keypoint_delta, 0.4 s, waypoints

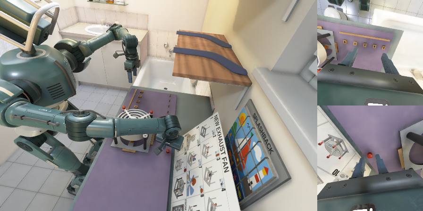R 93 627 403, 7 98 16, -92 0 39, 32. L -120 487 789, 1 100 1, 21 -1 98, 70. Base. Camera 675, 5 66 75, 100 -7 0

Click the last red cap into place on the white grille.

R500516500471500513530500488 L500500499 B500500500
